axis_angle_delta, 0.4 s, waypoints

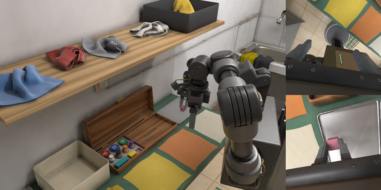R 417 -462 82, 10 24 -97, 93 -38 0, 27. L 274 156 455, 0 0 -100, 1 -100 0, 110. Base. Camera 188 1019 1060, 28 -81 -52, -94 -33 0

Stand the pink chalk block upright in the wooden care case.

right position: 5.8 13.4 0.2; rotation: 0.93 0.29 0.22 0.1; gripper: 2.1
left position: 0.0 0.0 0.0
base: 0.0 0.0 0.0
